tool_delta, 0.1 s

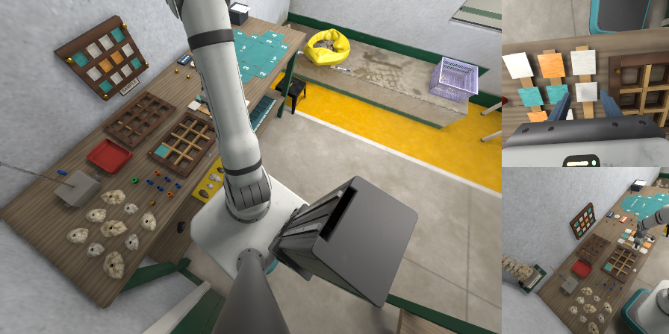R -161 606 574, 0 100 0, -50 0 -87, 56. Base. Camera 1486, 0 91 41, 100 0 0

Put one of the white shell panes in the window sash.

R500501506500500501500 B500500500
